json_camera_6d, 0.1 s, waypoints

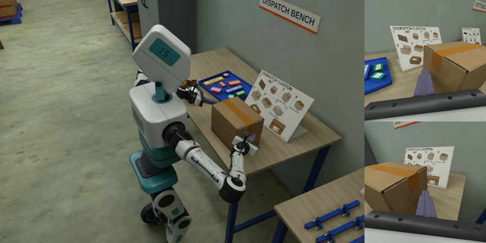R 399 87 1555, 52 -25 82, 80 49 -36, 0. L 241 -109 1799, 95 26 16, 1 49 -87, 0. Base. Camera 2074, -3 -77 -64
{"right": {"position": [0.399, 0.087, 1.555], "rotation": [0.309, -0.835, -0.455, 0.796, 0.489, -0.356], "gripper": 0.000}, "left": {"position": [0.241, -0.109, 1.799], "rotation": [0.304, -0.831, -0.466, 0.008, 0.491, -0.871], "gripper": 0.000}, "base": [0.000, 0.000, 0.000]}

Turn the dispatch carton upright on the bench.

{"right": {"position": [0.390, 0.080, 1.574], "rotation": [0.282, -0.830, -0.481, 0.796, 0.482, -0.366], "gripper": 0.001}, "left": {"position": [0.252, -0.091, 1.787], "rotation": [0.276, -0.832, -0.482, 0.004, 0.502, -0.865], "gripper": 0.000}, "base": [0.000, 0.000, 0.000]}
